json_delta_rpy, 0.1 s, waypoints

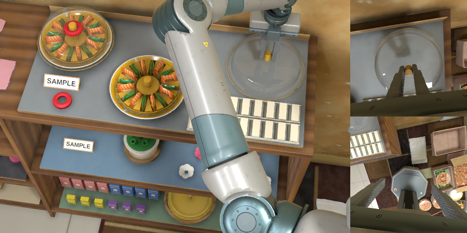R 357 65 1145, 0 0 -100, 0 -100 0, 128. L 630 416 894, 0 0 -100, 34 -94 0, 21. Base. Camera -352 167 2213, 44 25 -86, 47 -88 -1

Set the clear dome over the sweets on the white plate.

{"right": {"position": {"x": -0.2, "y": -0.6, "z": 0.1}, "rotation": {"roll": 0.1, "pitch": -0.1, "yaw": 0.0}}, "left": {"position": {"x": 0.3, "y": 0.3, "z": 30.3}, "rotation": {"roll": 0.2, "pitch": -0.2, "yaw": 0.2}, "grip": 0.13}, "base": {"forward": -0.4, "left": -0.1, "turn_left": 0.0}}
